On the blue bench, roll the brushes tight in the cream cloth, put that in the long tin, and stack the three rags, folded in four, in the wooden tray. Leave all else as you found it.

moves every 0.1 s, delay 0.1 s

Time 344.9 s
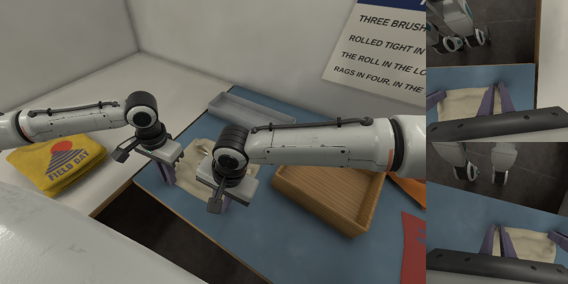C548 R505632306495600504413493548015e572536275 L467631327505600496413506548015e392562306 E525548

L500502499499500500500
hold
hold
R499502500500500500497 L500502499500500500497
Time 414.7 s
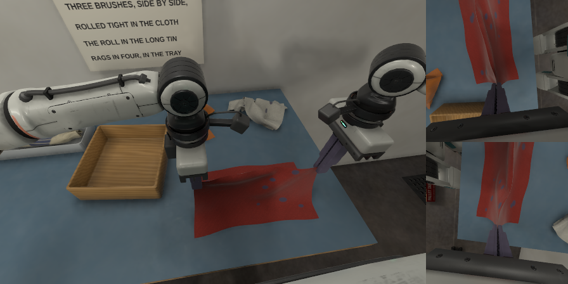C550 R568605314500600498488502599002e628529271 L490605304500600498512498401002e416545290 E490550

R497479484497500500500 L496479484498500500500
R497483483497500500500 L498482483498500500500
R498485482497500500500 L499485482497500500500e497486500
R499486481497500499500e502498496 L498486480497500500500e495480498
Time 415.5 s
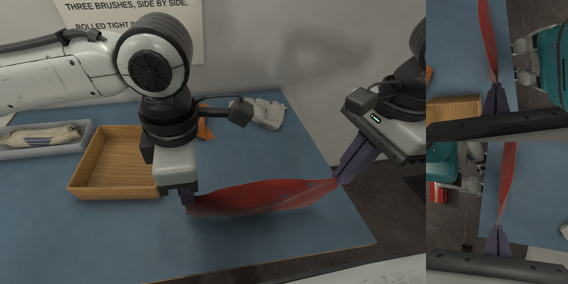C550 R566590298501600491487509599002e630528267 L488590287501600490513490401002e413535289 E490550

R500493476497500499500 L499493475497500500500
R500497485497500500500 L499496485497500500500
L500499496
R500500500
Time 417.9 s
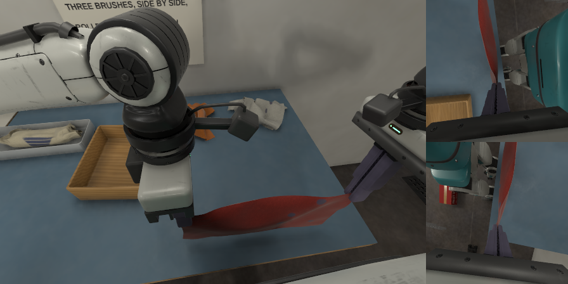C550 R566587288502599486487514598002e631529264 L487587278502599486513486402002e412534289 E490550

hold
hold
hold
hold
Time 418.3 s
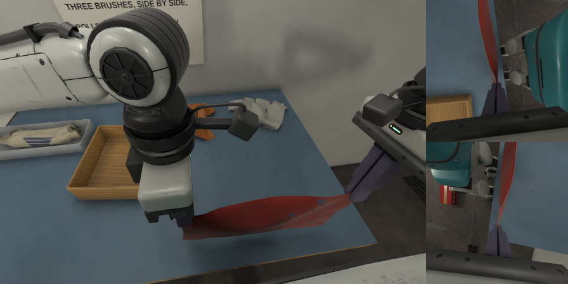C550 R566587288502599486487514598002e631529264 L487587278502599486513486402002e412534289 E490550

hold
R500507504498500500500 L499507504498500499500
R500514509497500499500 L498514508496500499500
R499516512496500499500 L497516511496500500500
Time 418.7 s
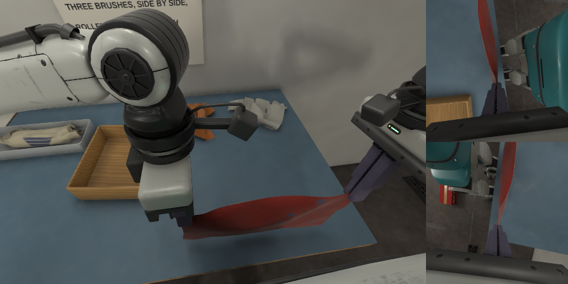C550 R566589289502599484487516598002e630528266 L487589279502599484513484402002e411537289 E490550

R499515512495500499500 L497515511496500500500
R499515512496500500500 L498515512495500499500
R498514513496500500500 L498514514495500499500
R498513515495500499500 L498513515495500499500
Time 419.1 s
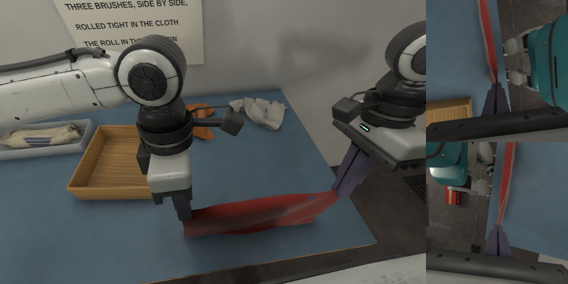C550 R565596295503597477488523596002e627528273 L486596285503597477513476404002e411542288 E490550

R498513516494500499500 L498513516495500499500
R497513517495500499500e487495519 L497513516494500499500
R497513517495500499500e486495519 L498513517494500499500
R498512517495500499500 L498513517495500499500
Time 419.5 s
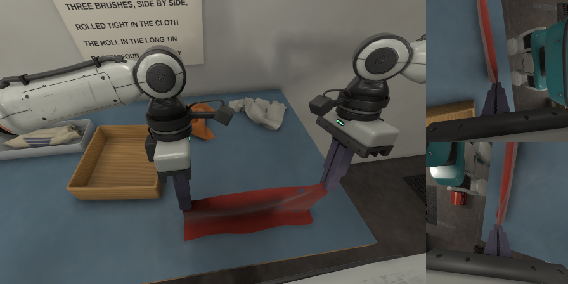C550 R564601301504595469488531594002e623526280 L485601291504595469512469406002e411545288 E490550

R498513517495500500500 L498514517496500499500
R498515517495500500500 L498515517495500500500
R498516517495500499500 L497515516495500500500
R498516517495500499500 L497515517495500499500
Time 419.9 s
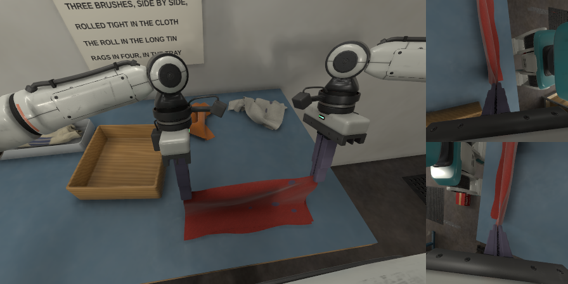C550 R563607309505592461488539591002e616526288 L484607298505592461512461409002e415549289 E490550

R497516516495500499500 L498516517495500499500
R497516516495500499500 L498517517495500499500
R498516516496500499500 L498516516496500499500
R498515516497500500500 L498515515496500500500
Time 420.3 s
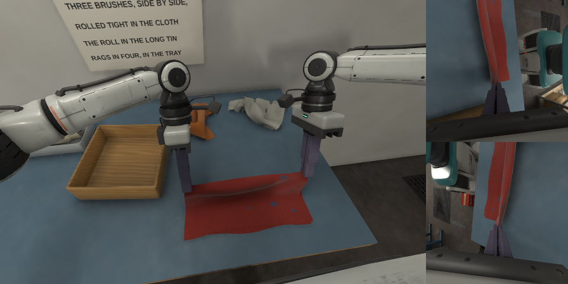C550 R562614316506588453489547587002e608530297 L483614306506588453511453413002e421553290 E490550

R498514514497500500500 L498514514497500500500
R499513513497500499500e482507512 L498513513497500500500
R498512512497500499500e482507511 L498512512498500500500
R498511512497500500500e483509510 L499511512498500499500
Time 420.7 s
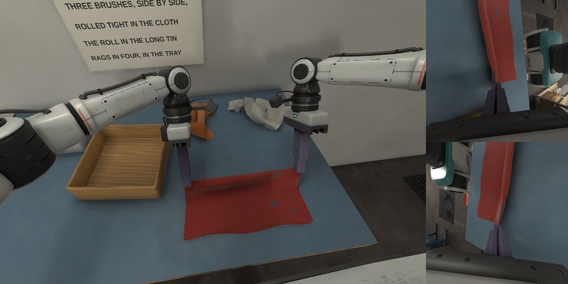C550 R561621323507585448489553584002e598535304 L482621313507585447511447416002e431556291 E490550

R499510511498500500500 L499511511498500499500
R499510510498500499500 L499511511498500500500
R499509509 L498509510
R499508509499500500500 L499508509499500500500
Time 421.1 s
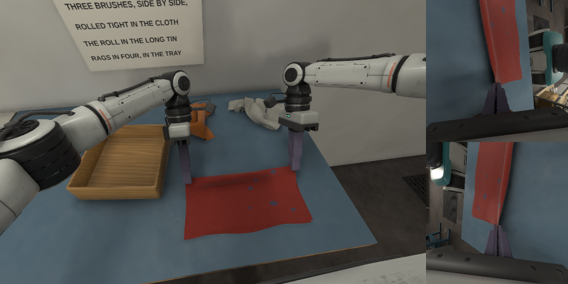C550 R561625327507583444490556582002e592539307 L482626317507583444510444418002e438557291 E490550

R499507507499500500500 L499507508499500500500
R499505504 L499505504
hold
L500500500
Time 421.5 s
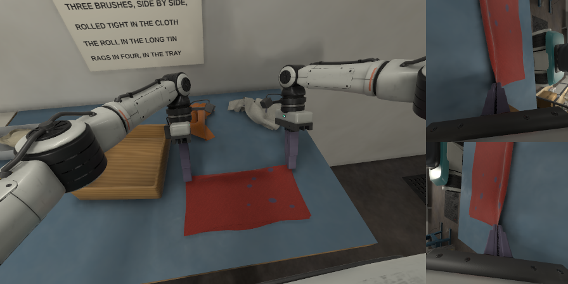C550 R560629330507582443490557581002e588542308 L481629320508582443510443419002e447557291 E490550

hold
hold
hold
R500500500500500500510 L500500500500500500505
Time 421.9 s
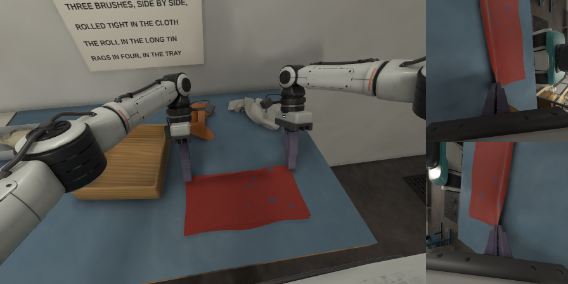C550 R560629330507582443490557581002e588542308 L481628320507582443510443419002e447557291 E490550

R500500501500500500505
R500499501500500500507 L500500500500500500507
L500499500
L500499500500500500497
hold
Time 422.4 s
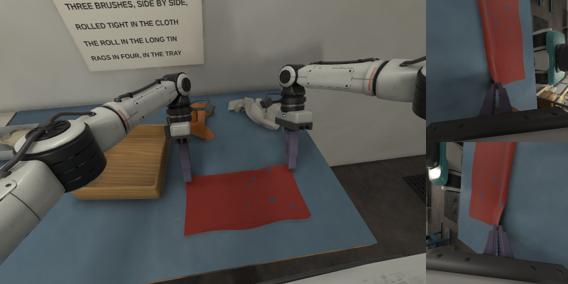C550 R560628331507582444490557582006e588542309 L481628320507582443510443419009e447557291 E490550

hold
hold
L500500500499500500506
hold
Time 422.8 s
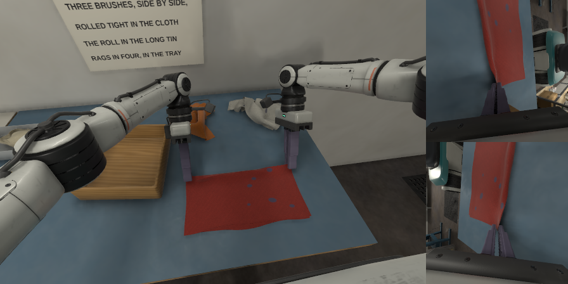C550 R560628331507582443490557582009e588542309 L481628320507582443510443419003e447557291 E490550

L500500500500500500500
hold
R500500500500500500503 L500500500500500500504
hold
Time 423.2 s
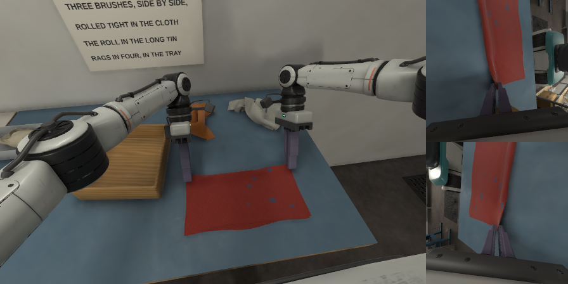C550 R560628331507582443490557582009e588542309 L481628320508582443511442419011e448557291 E490550

R500500500500500500507 L500500500500500500504
R500499500
hold
hold
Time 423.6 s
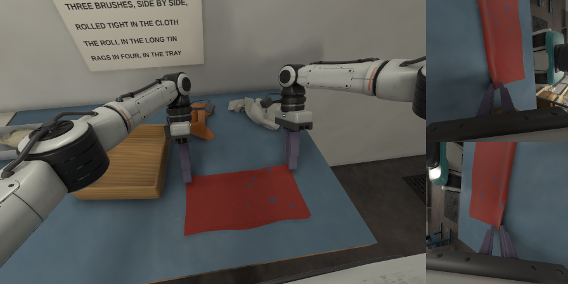C550 R560628331507582443490557582016e588542308 L481628320507582443511442419015e448557291 E490550

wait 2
R500494505506500501500 L499493505506500501500
R500487510512500501503 L498486510512500502503
R499484509512500502500 L497484509513500502500e461486501
R499486506510500502504 L499487506511500501504
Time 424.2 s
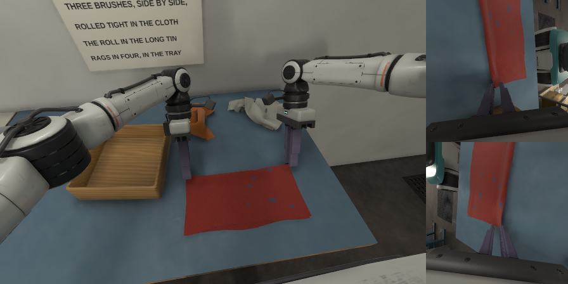C550 R560625333507587451489549586016e592538307 L481625322506587451511450414015e439555292 E490550

R499489503508501501500 L501490504508501500500
R498490499506502500500e512487492 L502491502506502499500
R498491496505505499500 L503492501506504499500
R497491494505507498504 L505493502505507498504
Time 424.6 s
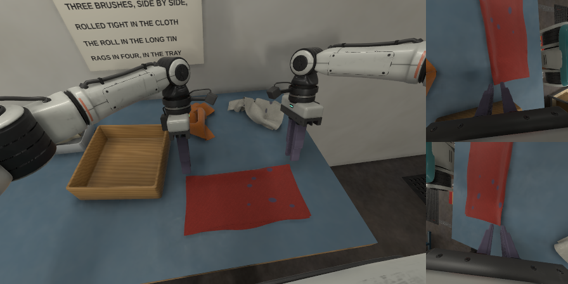C550 R560620334505593463490537592020e599532303 L481620324505593463510463408019e429551292 E490550

R496491492504509497500 L507493502505509497500
R494492490503511497500 L508493502505511497500
R494492489503512497500 L509494502504512497500
R494492488503513496504 L511494501504513497504
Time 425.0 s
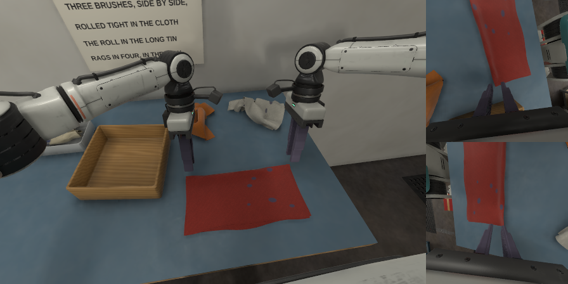C550 R558616331504595469504531595024e604528299 L483617325504596471496471404023e428549292 E490550

R492493487503514496500 L512495502504515496500
R491494486503515496500 L511495502503516496500
R492494486503516496500e504491495 L512496502503516497500
R491495485503516496504 L513496502504516497504
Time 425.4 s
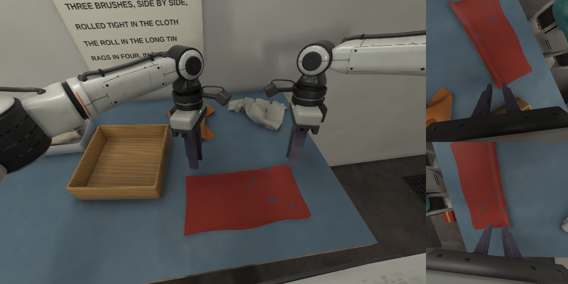C550 R555613325504596473526525593028e607526297 L489615326503597475473477406027e431547293 E490550

R491496485503516497500 L512497502504516496500
R491497485502516497500 L512498502504516496500e505496501
R490498485502516497500 L512499502504515497500e508495502
R490499486503515497503 L512499502503514498503
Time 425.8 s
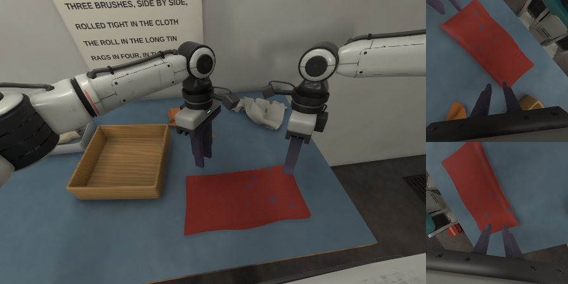C550 R551611318503597477550518585032e608522295 L494613327503598480450484415031e434546293 E490550

R490500487504514498500 L512500501503514498500
R490501487504514498500 L512501501504514498500
R488502486504514498500 L512501501504513498500
R487503485503513498500 L513502501504513499500
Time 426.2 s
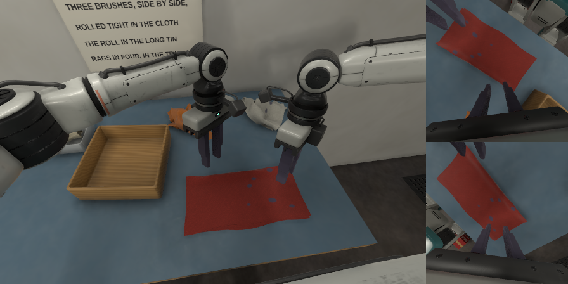C550 R546611312502598482568511572035e609521294 L499613327502599485432490428034e437546293 E490550

R486504485503514499500 L513503500504514499500
R486505485504514499503 L513504500504514499503
R485506484504514499500e492495505 L514505500503514499500
R484507484504515499500e489494507 L514506500503515499500
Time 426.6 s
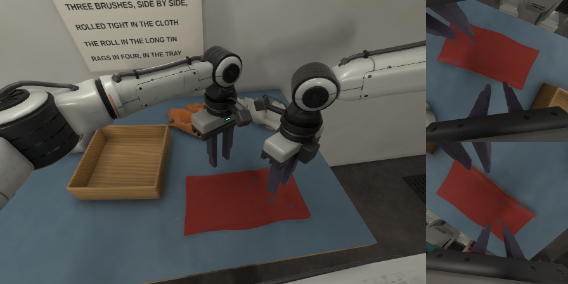C550 R540613306502599488582505557035e607520296 L505615328501600490418495444034e441546294 E490550

R483508484504515500500 L515507500503515499500
R482509483503515500500 L515507500503515499503
R482510482503516500500 L516507500504515499500
R482511483504516500500 L516508500504515500500
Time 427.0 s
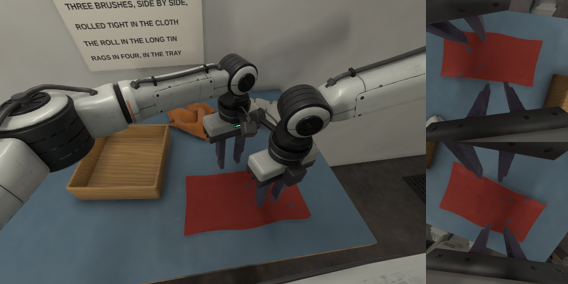C550 R532616298501600493593501537038e600519300 L512617327501600494407498464039e447547293 E490550

R481511483504515500500 L516509499503515500500e513500498
R482511483504514501503 L515509500503514500500e513501498
R489507489502509501500 L509505501502508500500e509500499
hold
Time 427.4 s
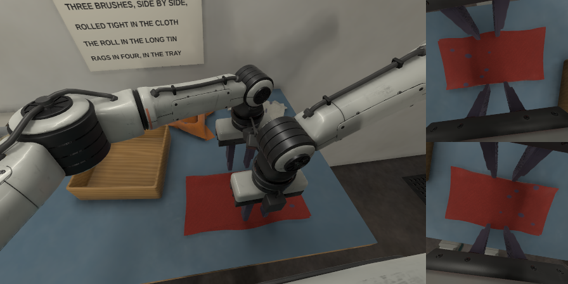C550 R524621291500600500599500514038e589520306 L519621327500600500401500486039e453548292 E490550

L500500500
R500500501500501500500
hold
hold
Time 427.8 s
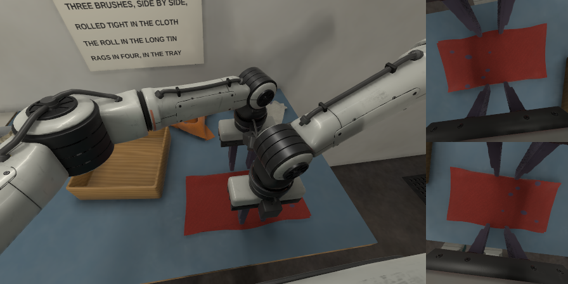C550 R523622290500600500599500511041e588520307 L520622327500600500401500488039e454547292 E490550

hold
R501507501 L500507499500501500503
R501514502500501500500 L501514499500502500500
R500515502 L501515499
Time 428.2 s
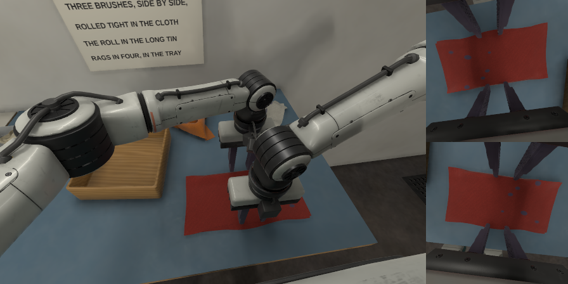C550 R523624290500600500599500511041e588521307 L520624327500600500401500489039e454548292 E490550

R500513502e496505503 L501513499
R500511501 L500511499
R500509501 L500509500
R500507500500501500500 L500507500
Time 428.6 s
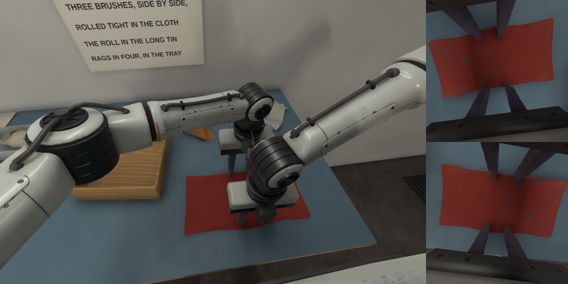C550 R523630291500600500599500510041e586525308 L520630327500600500400500490042e455551291 E490550

R500505500 L500506500
R500503500
L500501500
hold
hold
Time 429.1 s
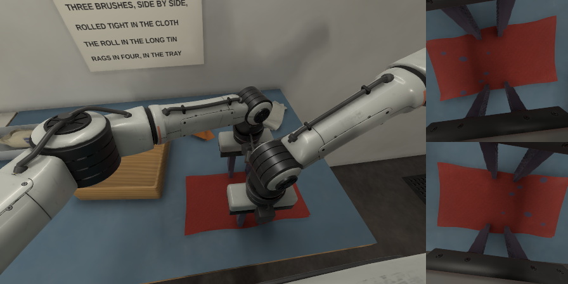C550 R523631291500600500600500509041e586526309 L520631327500600500400500490042e455553291 E490550

hold
R500501500500500500495 L500501500500501500495
hold
R500502501 L500501500500500500500
hold
R500501500500500500497 L500501500500500500497
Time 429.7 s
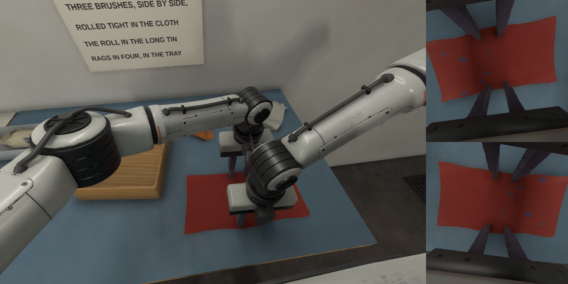C550 R523631291500600500600500509036e586526309 L520631327500600500400500491037e455553291 E490550

hold
hold
R500501500499500500495 L500501500500500500495
hold
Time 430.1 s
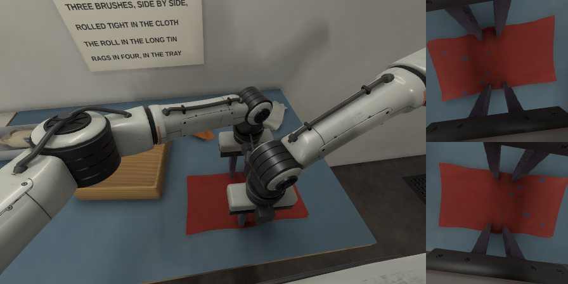C550 R523631291500600501600500509033e586526309 L520631327500600500400500491034e455553291 E490550

R500501501500500500497 L500500500500500500497
hold
L500501500
hold
R500501500500500500495 L500501500500500500495
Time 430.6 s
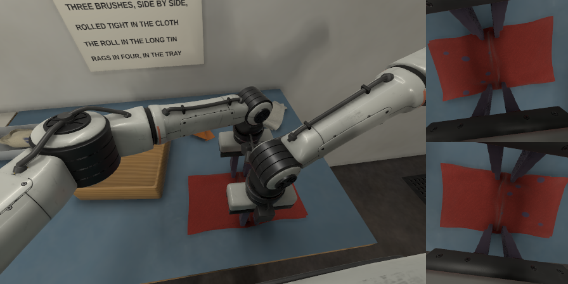C550 R523631291500600500600500509025e586526309 L520631327500600500400500491026e455553291 E490550

hold
R500501501500500500497 L500501499500500500497
hold
hold
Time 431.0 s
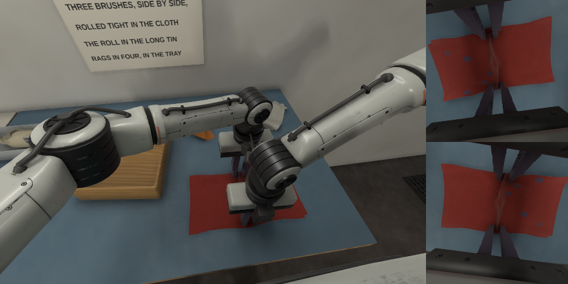C550 R523631291500600500600500509018e586526309 L520631326500600500400500491018e454553291 E490550

R501501500500500500495 L500501500499500500495
hold
R500501501500500500497 L500501500500500500497
hold
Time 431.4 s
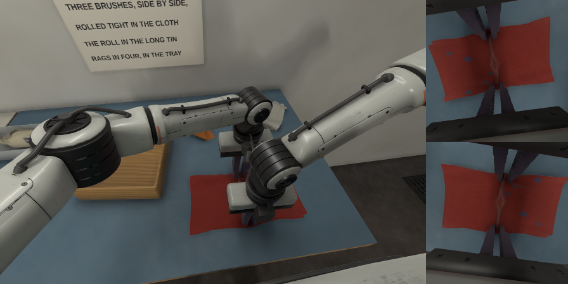C550 R523631291500600500600500509013e586526309 L520631326500600500400500491014e455553291 E490550

hold
hold
hold
R500501500500500500497 L500500500500500500497
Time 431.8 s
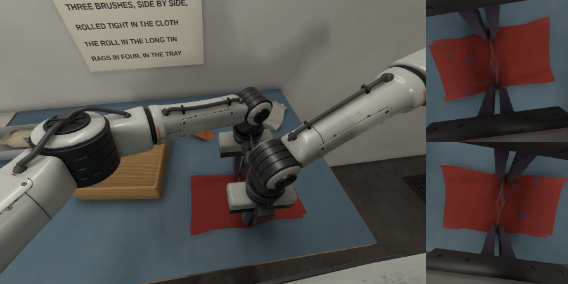C550 R523631292500600500600500509010e586526309 L520631326500600500400500491011e454553291 E490550

L500500500500500500497
R501501500500499500497 L500501500500500500497
hold
hold
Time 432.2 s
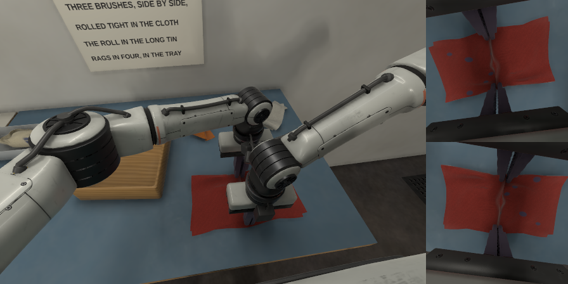C550 R523631292500600500600500510002e586527309 L520631326500600500400500491005e454553291 E490550

hold
L500501500500500500497
R500501500500501500504
hold
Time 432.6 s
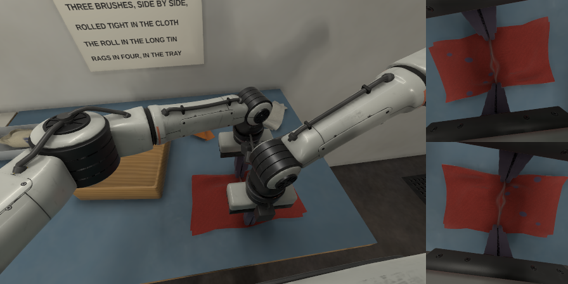C550 R523631292500600500600500510002e586526309 L520631326500600500400500491002e454553291 E490550

hold
hold
L500501500500500500504
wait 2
R500498500 L500497501
R500494500 L500493501
R499490500 L499490500
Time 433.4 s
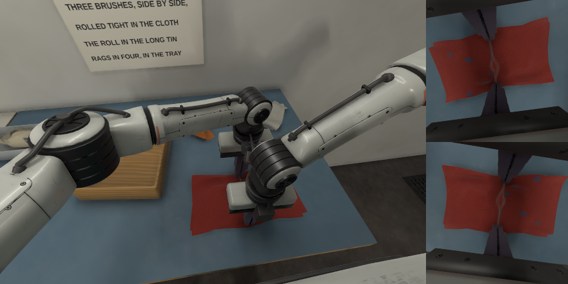C550 R523631292500600500600500509002e586526308 L520631326500600500400500491002e454553291 E490550

R499489500 L499489500
R499489499 L499488501
R499488500 L498488501
R499487500500499500500 L497487500500499501500
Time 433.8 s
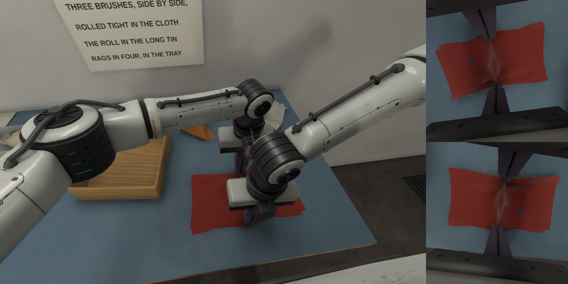C550 R523626292500600500600500509002e587524308 L520626326500600500400500491002e453550292 E490550

R499486500500498500500 L497486500
R499484500500498500500e500487496 L497484500500498500500
R499483500499497500500 L496483500500497500500
R498483501499496500500 L495483500500496500500
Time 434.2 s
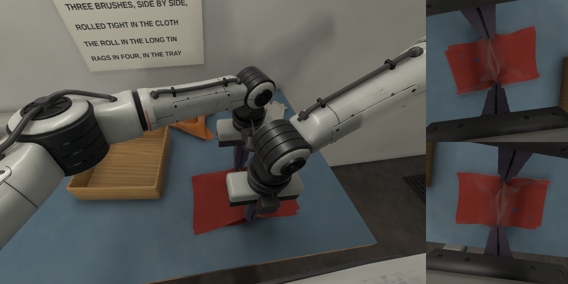C550 R522620292500600501599500511002e588519306 L518620326500600500401500489002e451547293 E490550

R499483501500496500500 L494483500499496500500
R499490500 L496490500e496491501
R499497500 L499497500500499500500
hold
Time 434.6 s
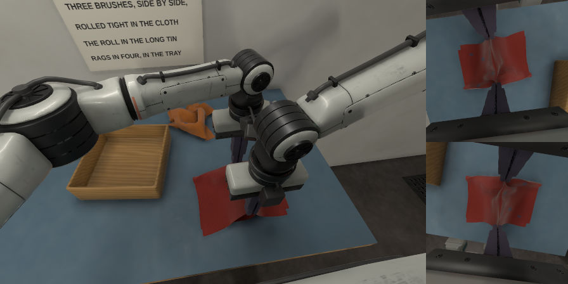C550 R522613292500600500599500516002e589515305 L516613326500600500401500484002e449543293 E490550

hold
hold
R501506500 L501506500500501500500
R501512501500501500500 L502511500
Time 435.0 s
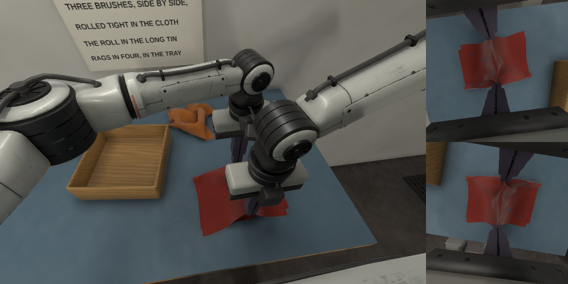C550 R522613292500600500599500516002e589515305 L516613326500600500401500484002e449543293 E490550

R501513501 L503513500500501500500
R501513501500501500500 L503513500500502500500
R501513501500502500500 L503513500
R500513501 L503514501500501500500
